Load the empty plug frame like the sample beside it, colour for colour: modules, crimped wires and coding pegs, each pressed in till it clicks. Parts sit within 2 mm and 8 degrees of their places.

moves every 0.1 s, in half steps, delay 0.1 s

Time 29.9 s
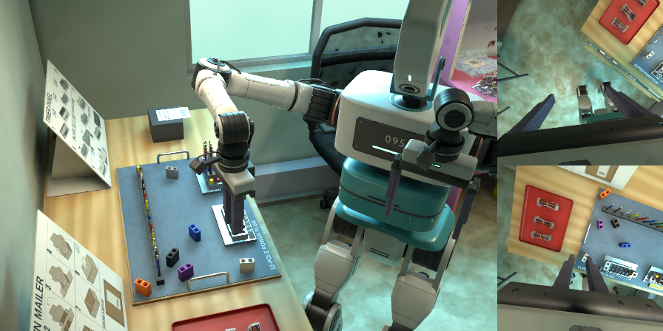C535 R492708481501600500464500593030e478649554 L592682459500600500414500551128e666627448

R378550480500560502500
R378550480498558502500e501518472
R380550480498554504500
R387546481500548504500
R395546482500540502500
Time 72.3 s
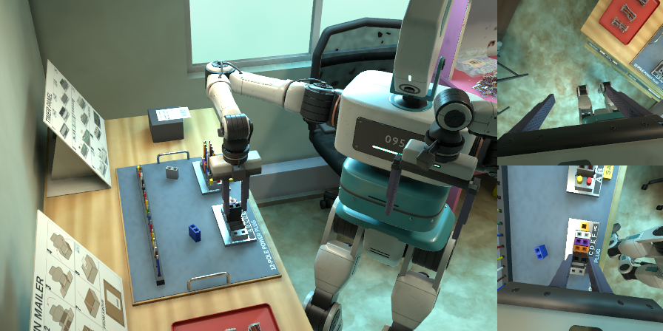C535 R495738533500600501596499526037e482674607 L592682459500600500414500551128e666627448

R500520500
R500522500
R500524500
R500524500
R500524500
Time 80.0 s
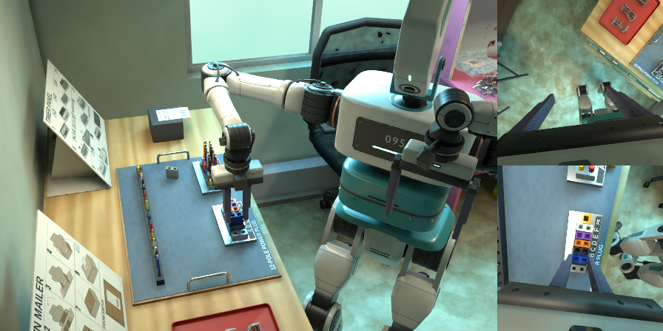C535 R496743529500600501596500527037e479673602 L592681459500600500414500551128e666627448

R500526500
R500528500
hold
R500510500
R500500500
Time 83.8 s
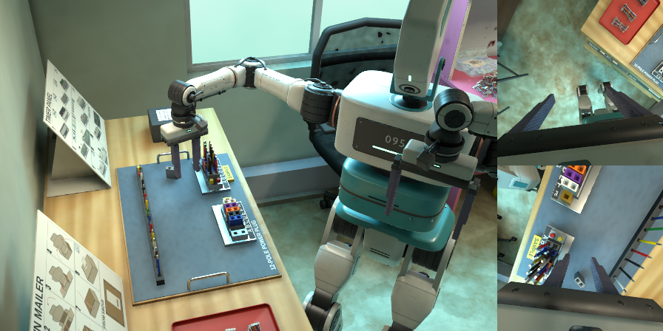C535 R457738577501600500412501453051e505682633 L592682459500600500414500551128e666627448

R448506564502582500500e504502502
R448512564502570500500e504502502
R465522544502540502500e500500500
R484528520502512502500e504500502
R495520505e500500500
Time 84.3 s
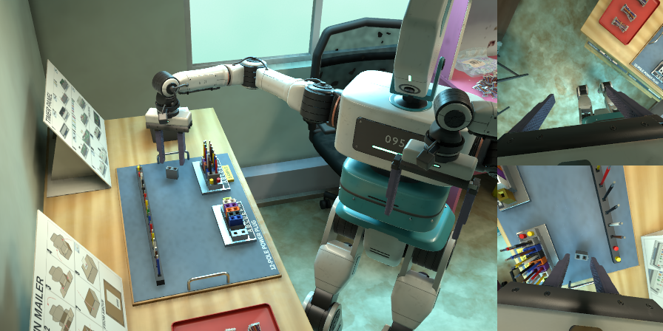C535 R444742593501600500402501519051e506682634 L592682459500600500414500551128e666627448

R500506500500500500500e502506500
Re500502500
R500500500
hold
hold
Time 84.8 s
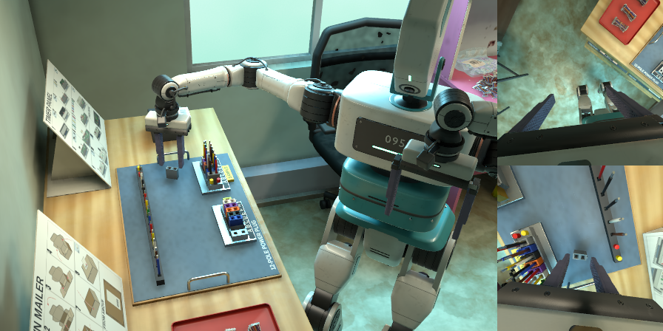C535 R444743593501600500402501519051e506683634 L592682459500600500414500551128e666627448

R500514500
R502528500502500502500
R502526502
R502516500500500500460
R500508500500500500460
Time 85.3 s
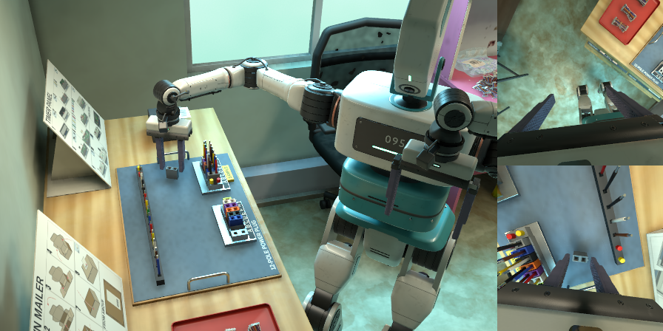C535 R444747593500600500402499519051e507683634 L592682459500600500414500551128e666627448

R500502500500500500460
R500500500
hold
R500500500500500500462
R500498500500498500500
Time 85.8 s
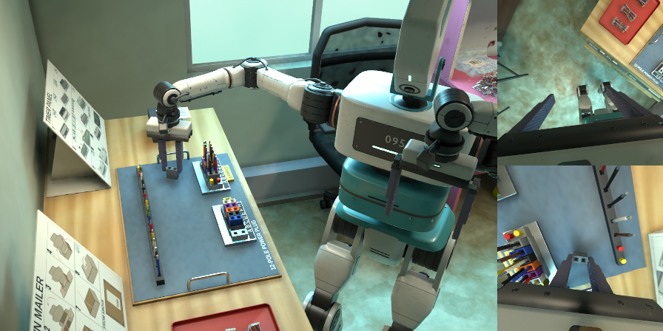C535 R444748593500600500402500519037e507683634 L592682459500600500414500551128e666627448

R502488498500492500500
R507478491500480500500
R522476468500460500500e500500500
R540478446500438500500e498504498
R548480435500422500500e496500498
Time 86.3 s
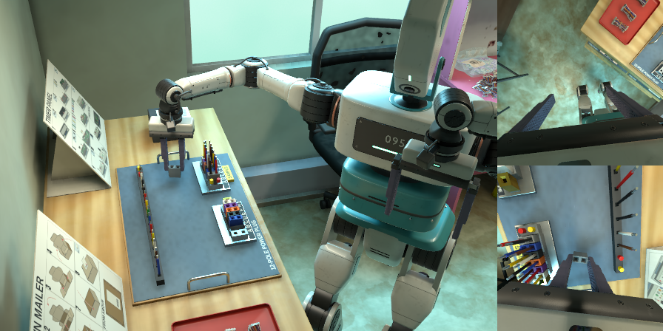C535 R447744589499600500400499496037e507682634 L592681459500600500414500551128e666627448

R550484435500414498500e491494495
R545486439500412498500e487494492
R543486443498412498500e485494490
R540486446498412498500e485496490
R540486448498412500500e484500486
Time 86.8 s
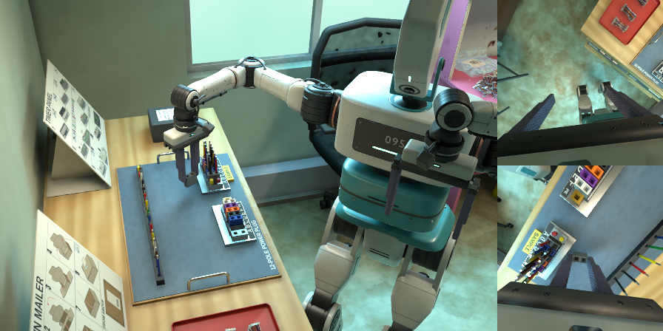C535 R460740572500600500435500424037e505681633 L592682459500600500414500551128e665627448

R538486448500412500500e481494488
R538488450500412500500e478490483
R538488452500412498500e476494481
R536486452498412498500e474498477
R536488450498412500500
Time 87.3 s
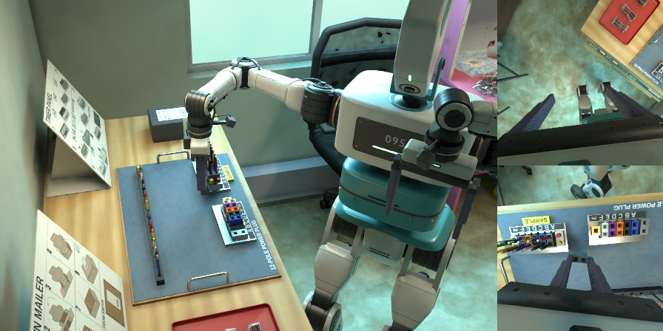C535 R471736558500600500513500401037e499680628 L592681459500600500414500551128e666627448

R538488450500410500500
R540488448500410500500
R540486448500412498500
R540486446500412498500
R543486443498412500500
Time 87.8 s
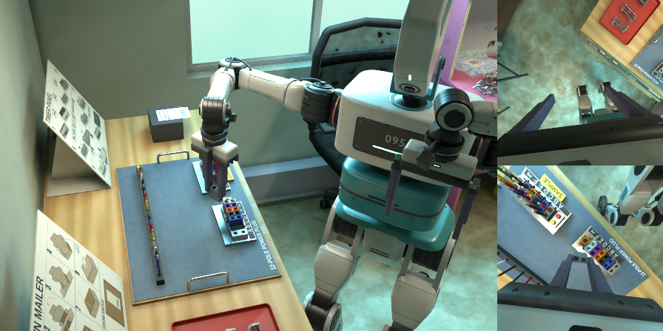C535 R483732543500600501588500452037e488675617 L592682459500600500414500551128e666627448

R548484437498412500500
R550484433500414500500
R550494433500426498500
R545506439500442498500
R528518463498466498500
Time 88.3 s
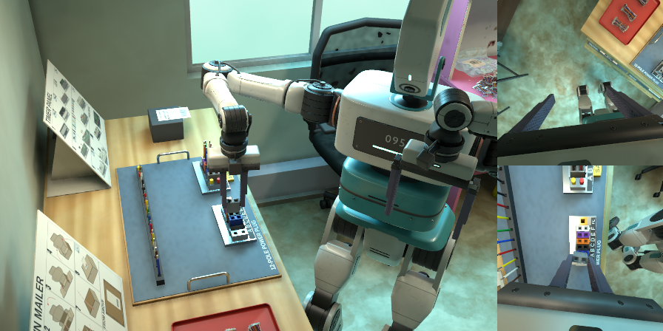C535 R495730527500600501598500518037e479671602 L592682459500600500414500551128e666627448

R512524487
R502520500498500500500
R500512500
hold
hold
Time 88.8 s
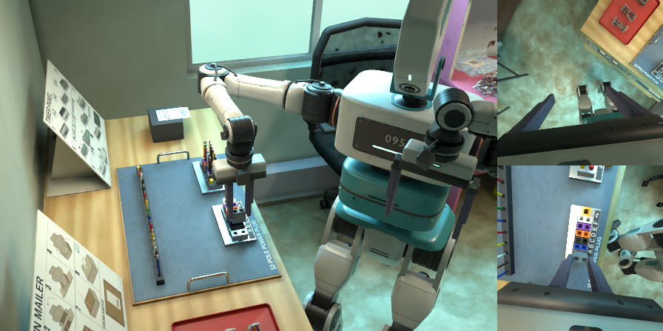C535 R498734524501600500596499528037e477671596 L592682459500600500414500551128e666627448

R498500500
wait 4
R498502502500502502500
R498510502
R500516502
R500522502
